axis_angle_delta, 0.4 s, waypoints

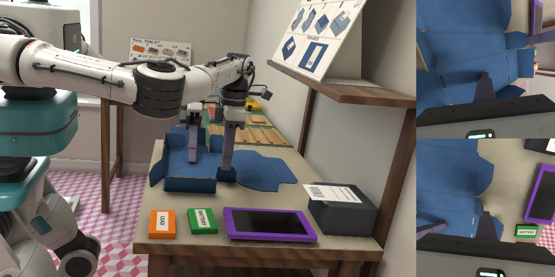R 537 -104 69, 0 -1 -100, -10 -100 1, 0. L 470 58 16, -5 -60 -80, -8 -80 60, 0. Base. Camera 322 -928 424, 18 93 -32, 98 -16 9

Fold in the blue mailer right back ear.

right position: 0.8 6.9 -2.3; rotation: 0.97 -0.10 0.24 1.3; gripper: 0.0
left position: -0.2 -0.1 -1.6; rotation: 0.74 0.65 0.18 1.3
base: 0.0 0.0 0.1
